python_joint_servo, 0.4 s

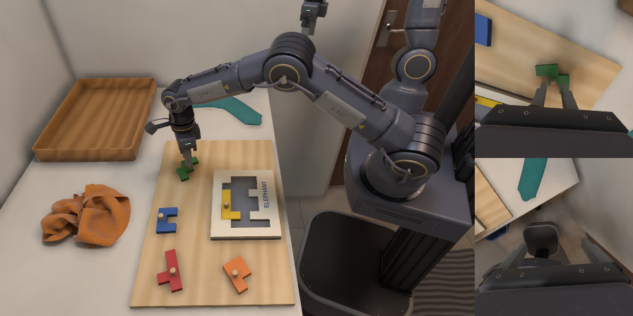R joints -4 8 11 100 -21 78 21, 396 -205 295, 0 0 -100, 0 -100 0, 110. L joints -3 59 -12 58 -11 61 42, 630 242 64, 1 0 -100, 65 -76 0, 28. Torso joints 518. Base. Camera 236 825 735, 26 -67 -70, -93 -37 0
right.servo_j([-0.066, 0.142, 0.198, 1.752, -0.374, 1.360, 0.364])
right.gripper.move(0.110)
left.servo_j([-0.044, 1.035, -0.215, 1.019, -0.187, 1.073, 0.726])
left.gripper.move(0.028)
torso.move(0.518)
base.move(0.000, 0.000, 0.000)

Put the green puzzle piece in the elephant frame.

right.servo_j([-0.066, 0.143, 0.198, 1.751, -0.374, 1.360, 0.363])
left.servo_j([-0.035, 1.057, -0.216, 1.026, -0.187, 1.042, 0.725])
